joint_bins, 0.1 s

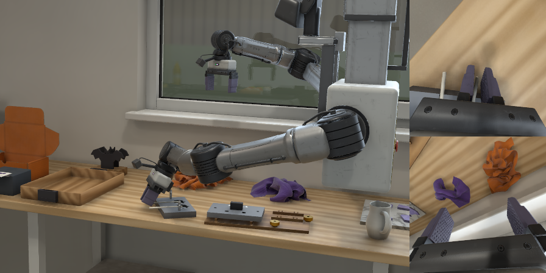R joints 124 52 -105 89 -70 102 -32, 528 -347 389, 1 0 -100, 93 -36 1, 94. L joints 71 -6 -83 49 -139 84 91, 674 -31 32, 41 27 -87, 56 -83 0, 15. Torso joints 425. Base. Camera -89 1671 577, 31 -93 -17, -95 -32 3

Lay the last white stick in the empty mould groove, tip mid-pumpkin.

128 128 128 128 128 128 128 255 128 128 128 128 128 128 128 70 128 128 128 128
